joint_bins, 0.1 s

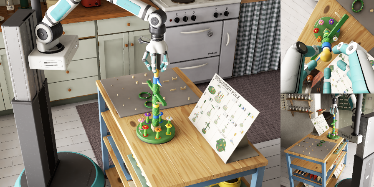R joints 20 36 75 0 69 -26, 655 -211 1192, 0 0 -100, 99 11 0, 48, tips 0 -32 146, 31 -10 146, 19 26 146, -19 27 146, -31 -10 146. Torso joints 821. Base. Camera 740 -1981 2073, -8 86 -50, 100 9 -1

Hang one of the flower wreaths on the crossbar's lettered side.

128 126 126 128 132 128 81 128 128 128 128 128 128 128 128 128 128 128 128 128 128 128 128 128 128 128
